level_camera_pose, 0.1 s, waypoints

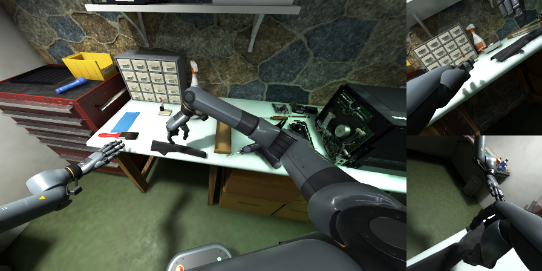R -115 460 427, -1 100 0, -94 -1 -34, 25, tips 17 18 124, 26 75 125, 6 44 75, -13 40 67. L -419 557 354, 30 88 37, -28 45 -85, 27, tips 58 -103 74, 33 -140 100, 6 -153 102, -22 -144 96. Base. Head -11 46. Camera 1355, 0 72 70, 100 0 0
R471615357499600500406499466025t500500500i500500500m500500500r500500500 L395639338530588537472545415027t500500500i500500500m500500500r500500500 B500500500 E500500

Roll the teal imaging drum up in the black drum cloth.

R473614356499600500401499488026t500499500m500499499 L401636338531587539472548417028i500497496 E502500
